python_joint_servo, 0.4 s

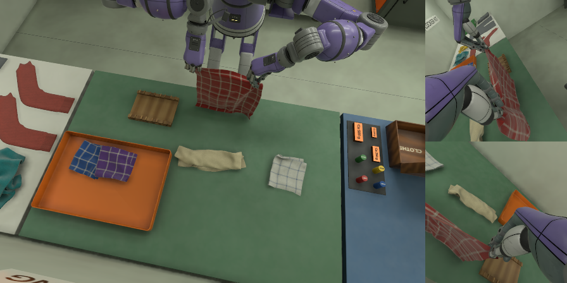R joints 138 40 -86 126 87 -97 83, 414 -90 276, -20 -9 -97, 98 0 -20, 0, tips 14 43 126, 23 53 126, 3 50 127, -12 47 122. L joints 120 62 -75 118 115 -71 -26, 413 132 259, -1 0 -100, -13 99 0, 0, tips 15 -42 123, 21 -55 125, 4 -54 125, -13 -49 122. Torso joints 405. Base. Camera 972 54 971, -38 -5 -93, -18 98 2
right.servo_j([2.405, 0.699, -1.494, 2.203, 1.510, -1.701, 1.448])
right.gripper.move(0.000)
right.move_thumb(0.014, 0.043, 0.126)
right.move_index(0.023, 0.053, 0.126)
right.move_middle(0.003, 0.050, 0.127)
right.move_ring(-0.012, 0.047, 0.122)
left.servo_j([2.089, 1.088, -1.305, 2.063, 2.004, -1.232, -0.452])
left.gripper.move(0.000)
left.move_thumb(0.015, -0.042, 0.123)
left.move_index(0.021, -0.055, 0.125)
left.move_middle(0.004, -0.054, 0.125)
left.move_ring(-0.013, -0.049, 0.122)
torso.move(0.405)
base.move(0.000, 0.000, 0.000)

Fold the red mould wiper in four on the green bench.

right.servo_j([2.344, 0.678, -1.534, 2.092, 1.387, -1.647, 1.358])
right.gripper.move(0.001)
right.move_thumb(0.017, 0.061, 0.119)
right.move_index(0.020, 0.039, 0.122)
right.move_middle(0.004, 0.043, 0.124)
left.servo_j([2.041, 0.999, -1.315, 1.895, 1.969, -1.239, -0.550])
left.move_thumb(0.016, -0.049, 0.121)
left.move_index(0.020, -0.048, 0.123)
left.move_middle(0.004, -0.053, 0.124)
